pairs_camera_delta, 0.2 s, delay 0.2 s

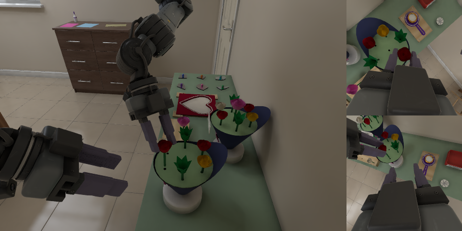R -102 100 341, 70 37 61, 38 53 -76, 50. L -24 65 467, 32 94 8, -83 32 -45, 36. Base. Camera 559, 0 -82 -58

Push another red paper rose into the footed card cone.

L: position x=-1 y=+13 z=+10 grip=-3 | base forward=+0 left=+0 turn_left=+0.0
